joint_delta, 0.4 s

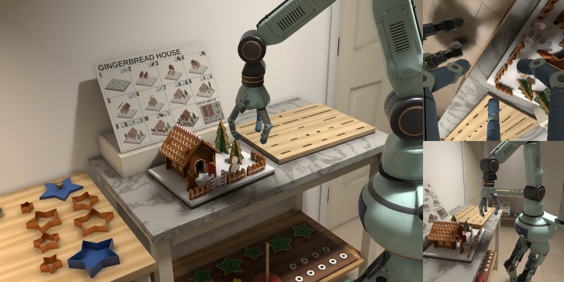R joints -8 5 116 -2 51 46, 385 54 1060, 1 -1 -100, 80 -60 1, 70, tips 0 -43 147, 37 21 147, -37 22 147. Torso joints 289. Camera 101 1226 1628, 30 -85 -44, -95 -31 -5

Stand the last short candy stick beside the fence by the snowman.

done
